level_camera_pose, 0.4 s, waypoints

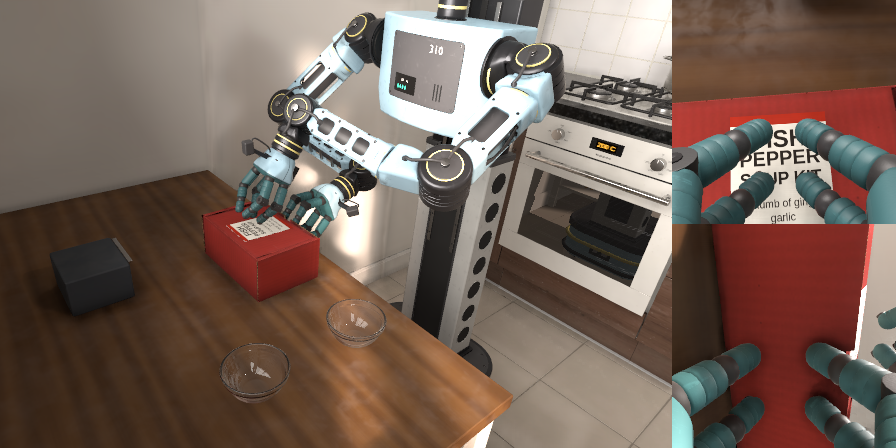R -64 529 948, -70 38 -60, -29 -93 -24, 26, tips 18 -21 132, 19 21 131, -19 21 131, -19 -20 131. L -144 456 871, -45 83 -32, -58 1 82, 12, tips 19 14 131, 19 -14 131, -19 -14 131, -19 15 132. Base. Camera 588, 3 48 88, 100 -6 0
R484632487430538440471407476026t500500500i500500500m500500500r500500500 L464614468455583468442501582012t500500500i500500500m500500500r500500500 B500500500

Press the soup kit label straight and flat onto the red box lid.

Rt500501499i500500499r500500499 L456614461450579464442500582000t500492498i500511496m500510497r500488496
